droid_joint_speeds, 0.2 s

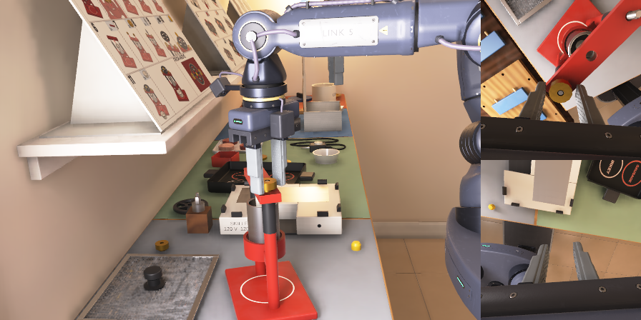R joints -5 7 11 77 -21 101 -2, 401 -247 319, 0 0 -100, 26 -97 0, 32. L joints -5 26 4 67 -22 90 -28, 518 244 235, 0 0 -100, -60 -80 0, 40. Torso joints 478. Base. Camera 430 1012 500, 16 -95 -28, -99 -15 -7

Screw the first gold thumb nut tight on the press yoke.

[0.00, 0.00, 0.00, 0.00, 0.00, 0.00, 0.00, 0.71, -0.21, 0.01, -0.34, -0.02, 0.14, -0.01, 1.89, 0.64, 0.000, 0.000, 0.000, 0.00]
